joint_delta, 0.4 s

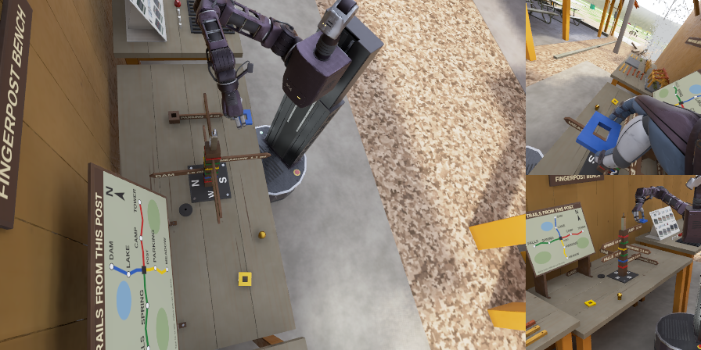R joints 118 39 -97 106 124 -59 11, 421 -1 447, -27 10 -96, 52 86 -5, 48, tips 13 7 104, 20 68 105, 6 68 105, -9 35 47, -18 36 43. Torso joints 657. Base. Camera 855 346 1303, -38 -15 -91, -74 65 20

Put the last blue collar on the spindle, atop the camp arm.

R497388564236561374393485t502525496i499487498m499488498r500500500l500500500
